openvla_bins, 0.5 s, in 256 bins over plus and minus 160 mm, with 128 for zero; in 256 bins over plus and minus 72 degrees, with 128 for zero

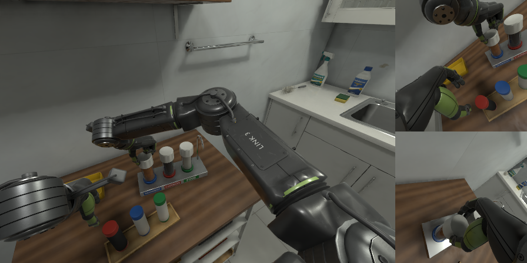R -205 97 629, 0 79 61, 44 -55 71, 49, tips 18 15 124, 24 79 125, 5 79 125, -10 41 58, -21 40 53. L -260 200 410, 0 81 59, 53 50 -68, 47, tips 15 -16 124, 24 -77 125, 7 -78 125, -10 -40 66, -21 -39 60. Base. Head -32 36. Camera 618, 0 -81 -59

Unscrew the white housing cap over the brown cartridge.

129 128 129 127 50 68 91 128 128 128 128 128 129 128 128 129 127 129 128 128 129 127 128 128 128 128 128 128 125 128 128 128 128 128 128 128 128 128 128 128 128 128 128 128 128 128 128 128 128
